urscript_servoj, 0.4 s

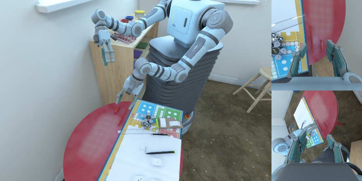R joints 65 -10 55 35 -104 13, 552 19 887, 9 65 -76, 19 -76 -62, 64. L joints 33 -1 88 3 -98 -134, 532 193 720, 39 -6 -92, 64 -70 32, 60. Torso joints 195. Camera 699 658 1253, -33 -67 -67, -90 43 1
servoj([1.1328, -0.1826, 0.9549, 0.6169, -1.8095, 0.2330]) # right
rq_move(119) # right
servoj([0.5719, -0.0159, 1.5382, 0.0459, -1.7055, -2.3431]) # left
rq_move(127) # left
set_torso([0.195])

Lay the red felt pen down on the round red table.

servoj([1.1314, -0.1830, 0.9580, 0.6153, -1.8099, 0.2339]) # right
servoj([0.5505, -0.0172, 1.5837, 0.0438, -1.7036, -2.3444]) # left
